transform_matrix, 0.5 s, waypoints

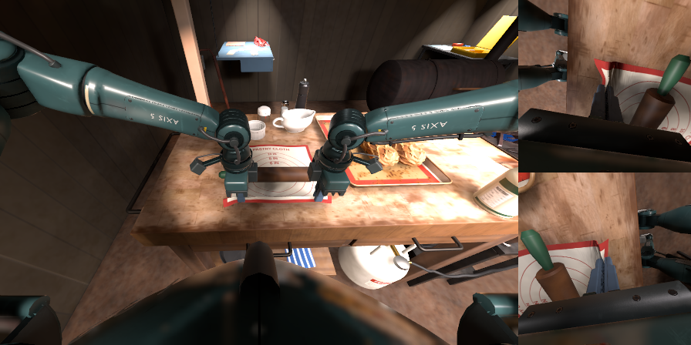R 395 -162 945, 0 1 -100, -100 -2 0, 2. L 392 49 946, 0 0 -100, 100 1 0, 2. Base. Camera 110 0 1330, 70 0 -72, 0 -100 0
right matrix: 0.017 -1.000 -0.001 0.395 -1.000 -0.017 0.010 -0.162 -0.010 0.001 -1.000 0.945; gripper: 0.002
left matrix: -0.009 1.000 0.001 0.392 1.000 0.009 0.002 0.049 0.002 0.002 -1.000 0.946; gripper: 0.002
base: 0.000 0.000 0.000

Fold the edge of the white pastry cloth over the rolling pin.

right matrix: 0.015 -0.999 -0.035 0.445 -1.000 -0.016 0.011 -0.163 -0.012 0.035 -0.999 0.991; gripper: 0.003
left matrix: -0.010 0.999 -0.039 0.444 1.000 0.010 -0.001 0.049 0.000 -0.039 -0.999 0.994; gripper: 0.003
